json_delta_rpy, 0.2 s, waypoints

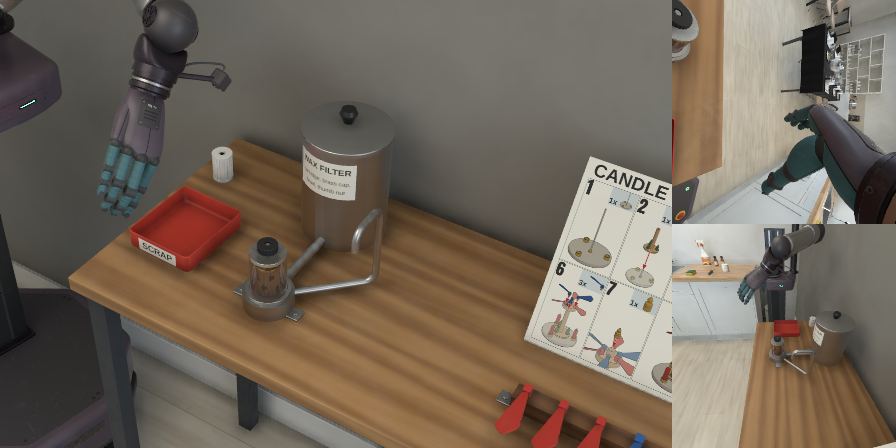R 526 21 235, -39 -38 -84, 83 -54 -14, 96, tips 15 -12 123, 21 106 124, 4 106 125, -13 107 122, -28 104 102. Base. Camera 1532 -611 1133, -52 57 -64, 72 69 3

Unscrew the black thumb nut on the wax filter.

{"arm": {"position": {"x": 22.2, "y": -14.6, "z": 3.9}, "rotation": {"roll": 16.6, "pitch": -18.0, "yaw": -23.5}, "thumb": {"thumb_x": -0.1, "thumb_y": 0.0, "thumb_z": 0.0}, "index": {"index_x": 0.0, "index_y": -0.1, "index_z": 0.0}}}
